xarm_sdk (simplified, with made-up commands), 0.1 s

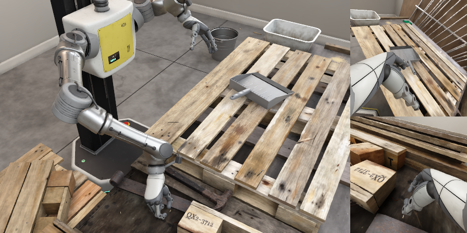R 691 -439 53, 38 6 -92, 16 -99 0, 11, tips 17 32 122, 18 70 123, 7 47 80, -11 44 71. L 493 141 393, 54 -53 -65, -42 -84 34, 104, tips 9 10 133, 25 -112 135, 7 -113 135, -11 -113 131. Camera 1107 -1015 1095, -42 64 -64, 84 55 0
right.set_servo_cartesian([691.5, -439.0, 53.1, -179.8, -23.0, 9.2])
right.set_gripper_position(86)
right.move_thumb(16.5, 31.6, 122.4)
right.move_index(18.3, 69.6, 123.4)
right.move_middle(7.1, 47.0, 79.5)
right.move_ring(-10.9, 43.8, 71.4)
left.set_servo_cartesian([492.7, 141.4, 393.0, 152.3, -42.4, -6.9])
left.set_gripper_position(850)
left.move_thumb(8.8, 9.9, 133.1)
left.move_index(24.9, -112.5, 134.8)
left.move_middle(6.5, -112.5, 135.3)
left.move_ring(-11.3, -113.2, 131.3)

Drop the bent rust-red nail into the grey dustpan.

right.set_servo_cartesian([693.2, -438.8, 51.9, -179.8, -23.0, 9.2])
right.move_thumb(17.0, 31.4, 122.4)
right.move_index(18.3, 69.6, 123.3)
right.move_middle(7.1, 47.0, 79.7)
right.move_ring(-10.9, 44.1, 70.6)
left.set_servo_cartesian([492.9, 141.2, 393.0, 152.3, -42.4, -6.9])
